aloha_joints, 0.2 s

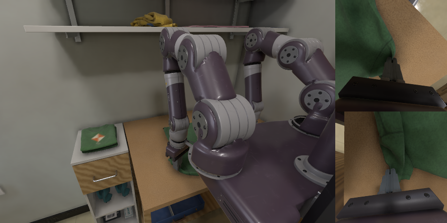R joints -2 48 17 133 0 -18 61, 284 -183 802, -1 0 -100, 86 50 -1, 2. L joints 0 42 29 128 0 -18 25, 277 189 800, 0 0 -100, -43 90 0, 3. Torso joints 728. Base. Camera -170 399 1322, 83 -31 -46, -35 -94 0
[-0.002, 0.726, 0.499, 2.234, 0.006, -0.322, 0.443, 0.03, -0.031, 0.834, 0.301, 2.326, 0.007, -0.315, 1.067, 0.02, 0.728, 0.000, 0.000, 0.000]

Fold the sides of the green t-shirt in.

[-0.001, 0.731, 0.501, 2.229, 0.007, -0.325, 0.441, 0.00, -0.031, 0.839, 0.303, 2.322, 0.007, -0.319, 1.068, 0.00, 0.728, 0.000, 0.000, 0.000]
